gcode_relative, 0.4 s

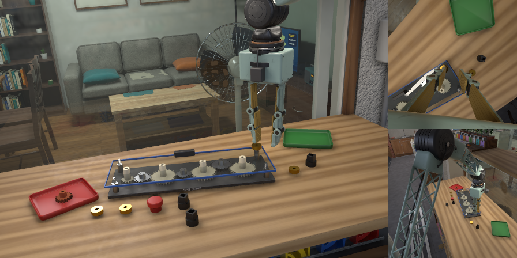R 640 402 94, 0 0 -100, -77 -63 -1, 44. Base. Camera -226 816 495, 91 -22 -36, -26 -96 -7

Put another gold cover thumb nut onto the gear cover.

G91 G1 X-33.9 Y-21.9 Z-0.4 A-0.1 B0.2 C31.2 S44.0
